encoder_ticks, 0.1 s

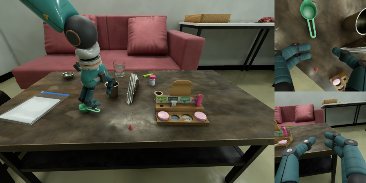R joints 2 42 -7 101 46 28 80, 451 -370 97, 99 16 -1, 16 -99 -2, 21, tips 0 -20 146, 12 18 147, -12 18 146. L joints 122 66 -124 115 -122 48 72, 495 237 82, 22 6 -97, 92 -33 19, 47, tips 0 36 136, 12 -28 131, -12 -27 131. Torso joints 277. Base. Head 14 32. Camera 172 21 339, 83 20 -52, 24 -97 0
2068,2531,1964,3196,2577,2372,2964,21,0,-20,146,12,18,147,-12,18,146,3437,2801,640,3355,665,2590,2863,47,0,36,136,12,-28,131,-12,-27,131,277,0,0,2048,2204,2408

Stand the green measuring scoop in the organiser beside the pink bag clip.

2068,2531,1964,3196,2577,2372,2964,20,0,-19,146,12,18,147,-12,18,146,3406,2842,659,3259,893,2545,2681,36,0,27,129,12,-26,130,-12,-25,131,277,0,0,2048,2204,2408
